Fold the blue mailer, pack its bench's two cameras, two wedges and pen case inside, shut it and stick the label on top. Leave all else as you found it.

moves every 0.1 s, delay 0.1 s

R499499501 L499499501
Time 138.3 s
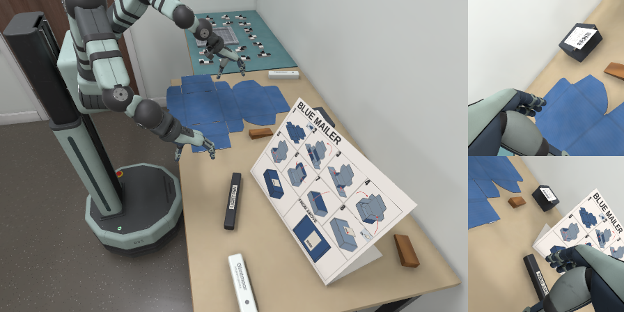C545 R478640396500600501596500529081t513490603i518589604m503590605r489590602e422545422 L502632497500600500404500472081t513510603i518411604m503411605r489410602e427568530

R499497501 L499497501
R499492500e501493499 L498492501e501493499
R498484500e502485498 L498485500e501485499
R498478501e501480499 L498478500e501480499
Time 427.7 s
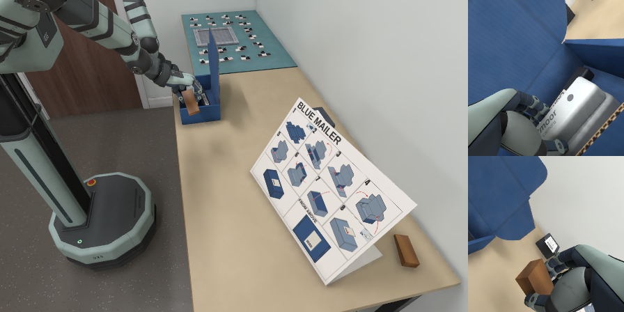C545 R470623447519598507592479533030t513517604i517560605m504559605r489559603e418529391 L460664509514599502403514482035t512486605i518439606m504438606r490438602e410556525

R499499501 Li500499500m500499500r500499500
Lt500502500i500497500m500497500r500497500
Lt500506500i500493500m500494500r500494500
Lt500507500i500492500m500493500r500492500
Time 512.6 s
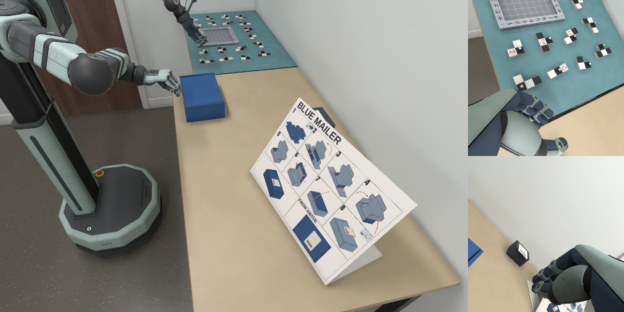C545 R457627461557582501582443501000t512535604i518542606m504541605r489542602e425575394 L471634585578545457513421440032t513483604i518438605m503438605r489438602e384546597

L502499503492483502500
L502499503492483502500
L502498503493483502500
L502499503493482502500
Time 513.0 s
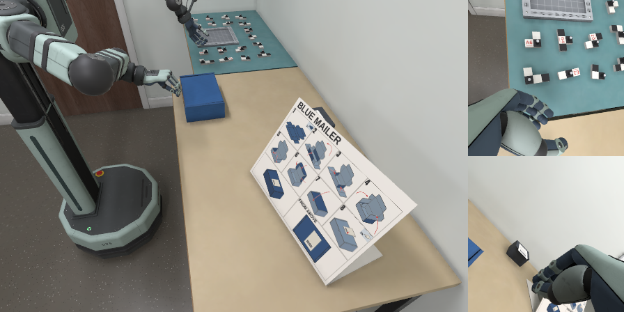C545 R457627461557582501582443501000t512535604i518542606m504541605r489542602e425575394 L472633587585544471527416453032t513483604i518438605m503438605r489438602e385547596

L502499503493482501500
L502498503493483501500
L502498503493483502500
L502499503493482502500
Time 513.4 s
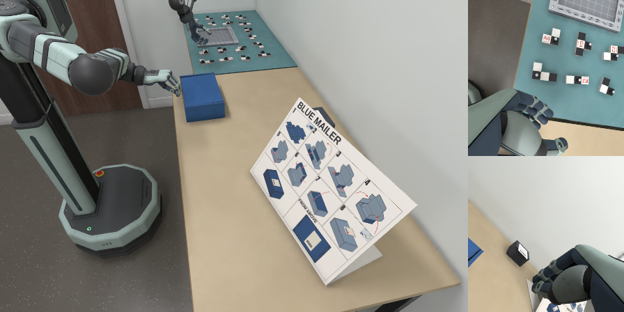C545 R457627461557582501582443501000t512535604i518542606m504541605r489542602e425575394 L474633589589544490540413472032t513483604i518438605m503438605r489438602e388548594

L502499503493482501500
L502498502493482501500
L502498503493482501500
L503498503494482501500
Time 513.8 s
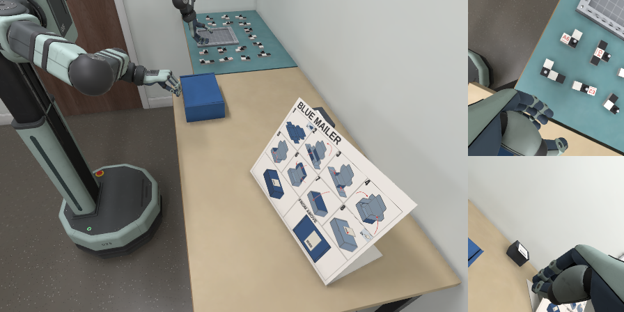C545 R457627461557582501582443501000t512535604i518542606m504541605r489542602e425575394 L475633592588546512547412497032t513483604i518438605m503438605r489438602e392549591

L503498503494482501500
L503499503494483501500
L502499501496490501500
hold
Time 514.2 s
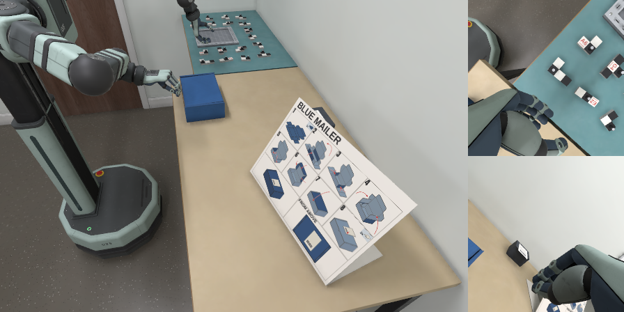C545 R457627461557582501582443501000t512535604i518542606m504541605r489542602e425575394 L477633593582549528547413515032t513483604i518438605m503438605r489438602e395550588

L498499500500499500500
hold
Rt501504499
hold
